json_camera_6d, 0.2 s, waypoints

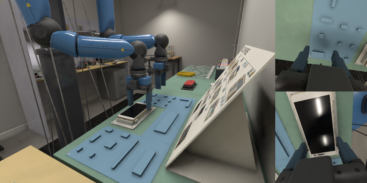R 9 55 639, 4 95 30, -87 -12 49, 78. L 125 -35 799, 4 95 30, -50 28 -82, 59. Base. Camera 282, -4 -95 -30
{"right": {"position": [0.009, 0.055, 0.639], "rotation": [-0.500, 0.283, -0.819, -0.865, -0.117, 0.488], "gripper": 0.078}, "left": {"position": [0.125, -0.035, 0.799], "rotation": [0.865, 0.118, -0.488, -0.501, 0.280, -0.819], "gripper": 0.059}, "base": [0.000, 0.000, 0.000]}

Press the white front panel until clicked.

{"right": {"position": [0.009, 0.055, 0.639], "rotation": [-0.499, 0.284, -0.819, -0.865, -0.116, 0.488], "gripper": 0.088}, "left": {"position": [0.125, -0.035, 0.799], "rotation": [0.865, 0.118, -0.488, -0.500, 0.280, -0.819], "gripper": 0.059}, "base": [0.000, 0.000, 0.000]}
